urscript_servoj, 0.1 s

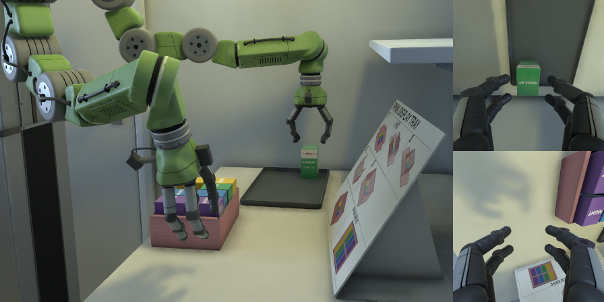R joints 35 -4 58 51 149 134 11, 490 -384 107, 15 27 -95, -2 96 27, 56, tips 19 -36 146, 18 36 147, -18 37 147, -18 -36 146. L joints 11 23 55 16 38 -115 26, 617 305 120, 0 1 -100, -100 1 0, 61, tips 18 38 147, 18 -39 147, -18 -38 147, -18 38 147. Torso joints 757. Base. Camera 745 -1184 405, -24 95 -21, 97 24 -2
servoj([0.6027, -0.0747, 1.0137, 0.8857, 2.6065, 2.3335, 0.1893]) # right
rq_move(141) # right
set_thumb([0.019, -0.036, 0.146]) # right
set_index([0.018, 0.036, 0.147]) # right
set_middle([-0.018, 0.037, 0.147]) # right
set_ring([-0.018, -0.036, 0.146]) # right
servoj([0.1971, 0.4073, 0.9555, 0.2729, 0.6591, -2.0049, 0.4619]) # left
rq_move(132) # left
set_thumb([0.018, 0.038, 0.147]) # left
set_index([0.018, -0.039, 0.147]) # left
set_middle([-0.018, -0.038, 0.147]) # left
set_ring([-0.018, 0.038, 0.147]) # left
set_torso([0.757])
set_base([0.000, 0.000, 0.0000])

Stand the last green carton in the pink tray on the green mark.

rq_move(142) # right
set_thumb([0.019, -0.036, 0.147]) # right
set_ring([-0.018, -0.036, 0.147]) # right
servoj([0.1962, 0.4108, 0.9349, 0.2765, 0.6487, -1.9853, 0.4524]) # left
set_base([0.000, 0.000, 0.0003])
